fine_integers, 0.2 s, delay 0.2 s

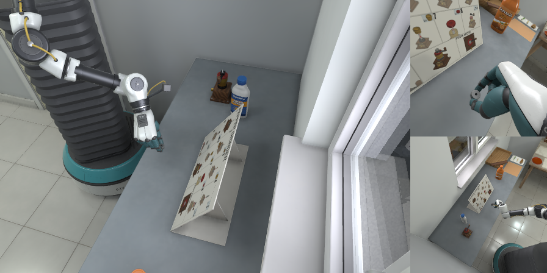R 243 -628 81, 25 -8 -97, -30 -95 0, 6, tips 15 32 124, 15 62 125, 7 44 63, -10 41 57, -22 41 52. Base. Camera 184 -1305 873, 21 63 -75, 94 -33 -2
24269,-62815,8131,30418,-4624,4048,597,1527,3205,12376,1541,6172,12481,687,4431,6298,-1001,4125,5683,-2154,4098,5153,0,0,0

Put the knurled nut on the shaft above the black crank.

30585,-59150,10542,31185,137,4122,0,1608,4075,12111,1643,5291,12204,683,4428,6289,-1041,4259,5599,-2138,4160,5072,2,3,-1
